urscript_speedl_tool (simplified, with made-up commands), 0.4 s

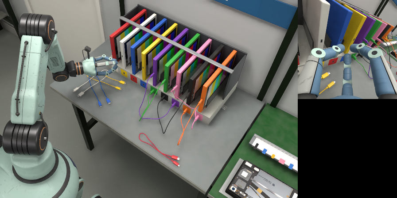R -171 1018 1011, 96 9 28, 26 16 -95, 14, tips 0 -15 147, 13 7 147, -13 8 147. Base. Camera 1205, -1 79 62, 100 1 0

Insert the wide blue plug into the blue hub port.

speedl(in_tool([-0.029, 0.023, -0.013, -0.35, 0.11, 0.49]), a=5)
rq_move(230)
set_thumb([0.000, 0.000, 0.000])
set_index([0.000, 0.000, 0.000])
set_middle([0.000, 0.000, 0.000])
set_base([0.000, 0.000, 0.000])
